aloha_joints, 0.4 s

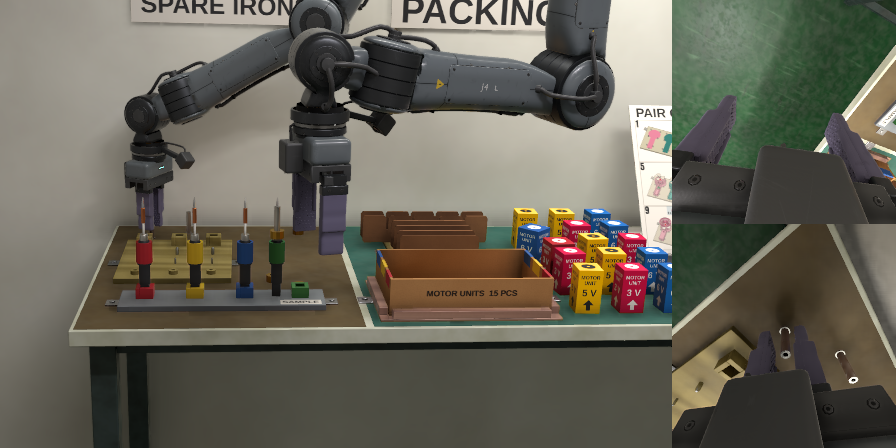R joints 24 8 26 41 10 -66 3, 483 -453 34, 0 -1 -100, -63 -77 0, 22. L joints -7 -5 8 110 -18 -102 9, 383 254 205, 0 0 -100, 0 -100 0, 94. Torso joints 648. Base. Camera 736 1310 528, -32 -91 -27, -94 33 3
[-0.128, -0.083, 0.137, 1.912, -0.309, -1.783, 0.156, 1.00, 0.418, 0.138, 0.456, 0.721, 0.170, -1.146, 0.059, 0.24, 0.648, 0.000, 0.000, 0.000]

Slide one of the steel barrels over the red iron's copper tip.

[-0.128, -0.083, 0.137, 1.912, -0.309, -1.783, 0.156, 1.00, 0.416, 0.137, 0.457, 0.725, 0.170, -1.147, 0.059, 0.18, 0.648, 0.000, 0.000, 0.000]
